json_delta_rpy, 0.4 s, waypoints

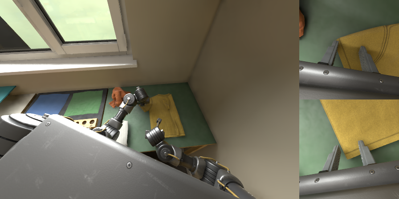R 336 80 26, 33 10 -94, 28 -96 0, 42. L 538 263 26, 30 16 -94, 48 -88 0, 48. Base. Head 22 53. Camera 119 28 716, 56 23 -80, 38 -93 0

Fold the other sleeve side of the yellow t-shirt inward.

{"right": {"position": {"x": -0.7, "y": 0.0, "z": -10.0}}, "left": {"position": {"x": 0.1, "y": 0.3, "z": -10.3}, "rotation": {"roll": -0.1, "pitch": 0.0, "yaw": 0.0}}, "head": {"pan": -0.1, "tilt": 0.0}}
